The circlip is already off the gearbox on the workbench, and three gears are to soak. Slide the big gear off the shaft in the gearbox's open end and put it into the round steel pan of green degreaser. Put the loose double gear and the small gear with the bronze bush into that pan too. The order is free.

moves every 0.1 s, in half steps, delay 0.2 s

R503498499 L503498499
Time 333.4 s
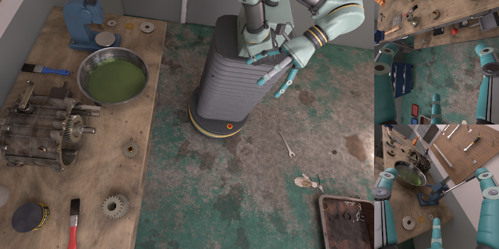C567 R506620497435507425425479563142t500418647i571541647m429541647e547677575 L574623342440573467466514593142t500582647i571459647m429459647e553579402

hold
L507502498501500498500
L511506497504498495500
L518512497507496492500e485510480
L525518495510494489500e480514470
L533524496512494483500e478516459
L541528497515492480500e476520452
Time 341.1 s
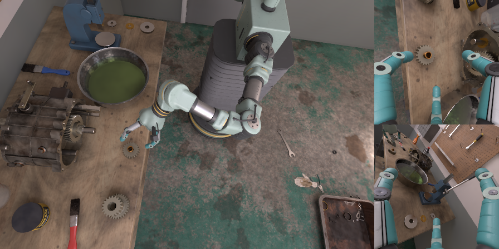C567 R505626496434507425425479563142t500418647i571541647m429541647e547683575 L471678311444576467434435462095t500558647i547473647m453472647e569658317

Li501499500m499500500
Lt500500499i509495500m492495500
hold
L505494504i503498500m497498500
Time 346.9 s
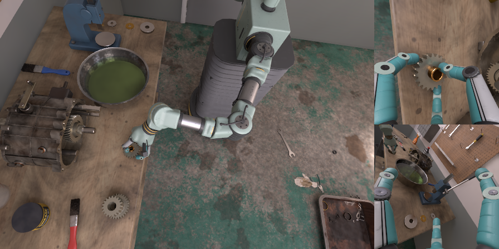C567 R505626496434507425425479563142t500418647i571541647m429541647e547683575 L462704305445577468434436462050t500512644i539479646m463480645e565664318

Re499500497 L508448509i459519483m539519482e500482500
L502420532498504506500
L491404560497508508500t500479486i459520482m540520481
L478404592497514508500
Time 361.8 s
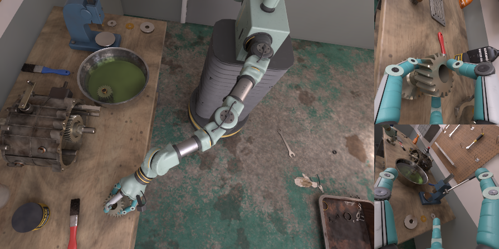C567 R505627496435507425425479563142t500418647i571541647m429541647e548683575 L454691251434548442464412469038t500526642i523483646m478485646e555664323

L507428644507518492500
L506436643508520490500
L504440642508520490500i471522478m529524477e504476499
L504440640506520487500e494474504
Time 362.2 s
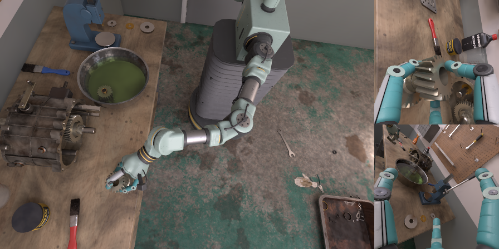C567 R506626496434507425425479563142t500418647i571541647m429541647e548683576 L456679271431552450457415471033t500525642i519484645m481484645e565659318

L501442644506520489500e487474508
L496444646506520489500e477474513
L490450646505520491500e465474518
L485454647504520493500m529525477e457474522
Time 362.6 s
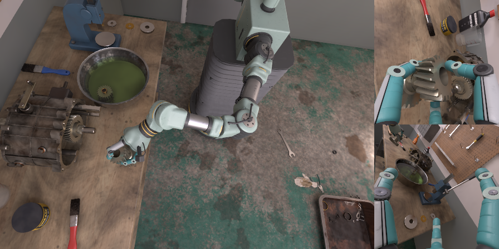C567 R505626496435507425425479563142t500418647i571541647m429541647e548683575 L456672293429557459449418473033t500525642i519485645m481484645e566656318

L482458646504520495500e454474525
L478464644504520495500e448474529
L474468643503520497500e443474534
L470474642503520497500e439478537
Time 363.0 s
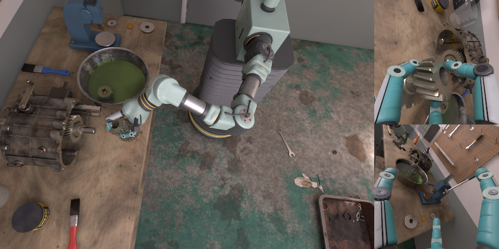C567 R505626496434507425425479563142t500418647i571541647m429541647e548683575 L453666317427561468444420477033t500525642i519485645m481485645e562653320

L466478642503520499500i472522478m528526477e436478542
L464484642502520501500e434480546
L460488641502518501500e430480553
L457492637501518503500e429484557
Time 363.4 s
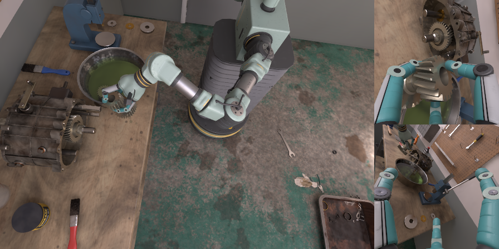C567 R505626496434507425425479563142t500418647i571541647m429541647e548683575 L447664341424561477441421483033t500525642i519485645m481485645e553650325

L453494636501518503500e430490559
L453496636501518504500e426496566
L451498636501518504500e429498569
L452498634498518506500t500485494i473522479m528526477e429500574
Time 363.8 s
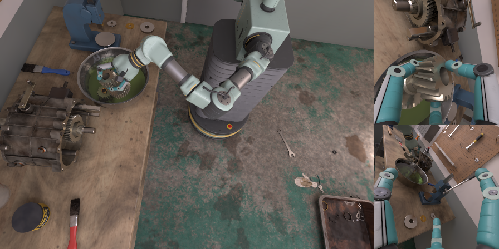C567 R505626496434507425425479563142t500418647i571541647m429541647e547682575 L439664364421560486441420489033t500525642i519485645m481485645e542647334

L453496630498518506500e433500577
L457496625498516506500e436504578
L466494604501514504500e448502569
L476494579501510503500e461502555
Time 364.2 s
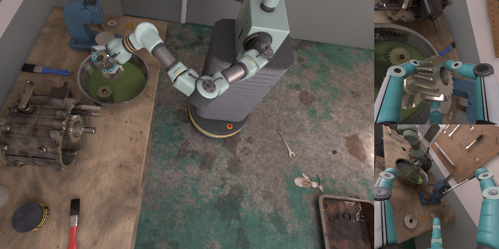C567 R505626496434507425425479563142t500418647i571541647m429541647e547682575 L430665386418557494443418495033t500525642i519485645m481485645e531647345

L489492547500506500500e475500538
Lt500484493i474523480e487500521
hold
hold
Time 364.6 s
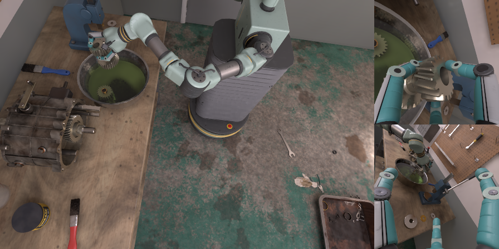C567 R505626497434507425425479563142t500418647i571541647m429541647e547682575 L424666401416555499445416499033t500526642i519485645m480486645e524648354

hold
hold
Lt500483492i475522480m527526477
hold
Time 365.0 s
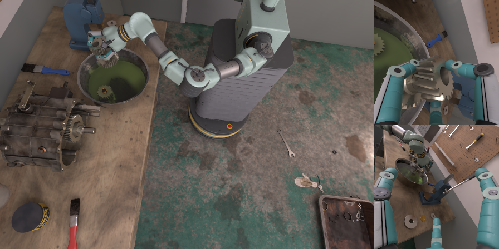C567 R505626496435507425425479563142t500418647i571541647m429541647e547682575 L424666402416554499446416499033t500526642i519485645m481486645e524648354

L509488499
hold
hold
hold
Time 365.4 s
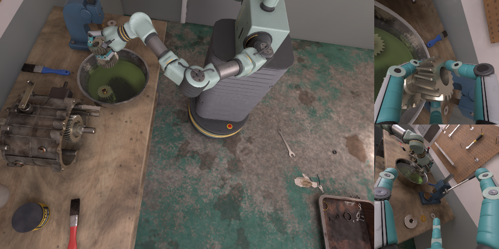C567 R505627496434507425425479563142t500418647i571541647m429541647e547682575 L424666402416554499446416499033t500526642i519485645m480486645e524648354

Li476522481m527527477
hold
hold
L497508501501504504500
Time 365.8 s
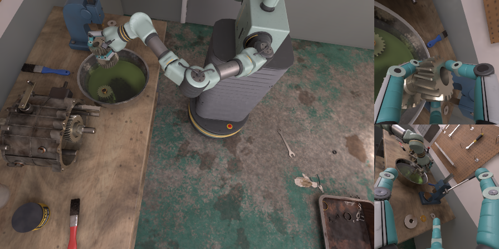C567 R505626496434507425425479563142t500418647i571541647m429541647e547682575 L424666401416554499446416499033t500526642i519485645m480486645e524648354

L491530503501508511500
L482566503501510517500
L480588502499510521500e500586487
L487594500501508517500t500482492i477522482m526527477e501580490
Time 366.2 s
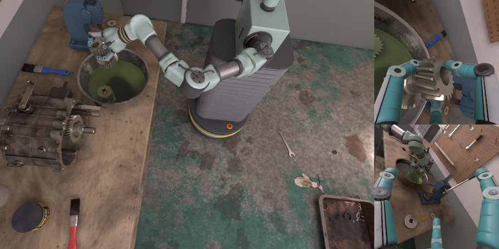C567 R505626497434507425425479563142t500418647i571541647m429541647e547682575 L423667402415553500447415500033t500526642i519485645m481486645e524651353

L497584501e501564496
L506562502e500540500
L508542503e496516505
L506522502e496506507
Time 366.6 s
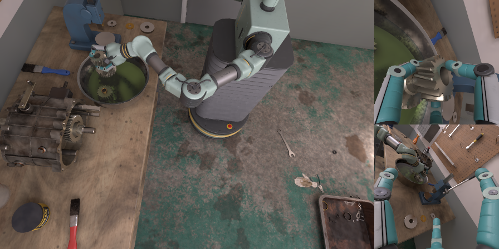C567 R505627496435507425425479563142t500418647i571541647m429541647e548682575 L419684402410543505457410502033t500526642i519485645m481486645e525664351

Le496500507
Lt500481491i478523482m526528477
hold
hold
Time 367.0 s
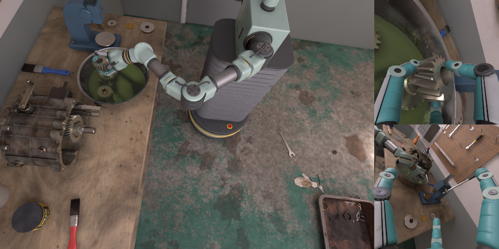C567 R505626496435507425425479563142t500418647i571541647m429541647e548682575 L419691402409542506458409502033t500526642i519486645m481486645e525667350

L504498501500500500500t500485494i483517488m523519484
Lt500495498i494506497m507508496
Lt500501500i500499500m499500500
Lt500502500i501499500m498500500
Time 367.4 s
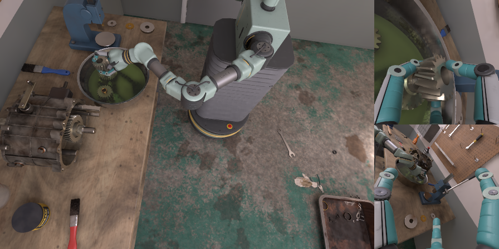C567 R505626497434507425425479563142t500418647i571541647m429541647e548682575 L419691402409542506458409502033t500526642i519486645m481486645e525667350

Lt500504501i502500500m497500500
Lt500504500i503501499m497502499
Lt500516503i516495500m484495500
Lt500525504i527490500m473490500
